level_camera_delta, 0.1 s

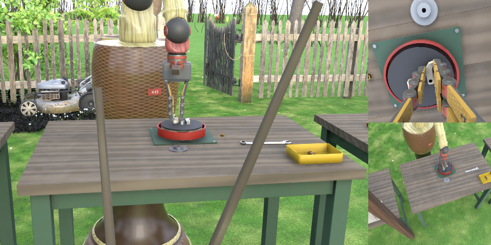R -20 372 1442, 0 100 0, -100 0 -2, 14. Base. Camera 455, 0 27 96, 100 -2 0

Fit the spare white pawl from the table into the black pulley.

R500506507500499500493 B500500500
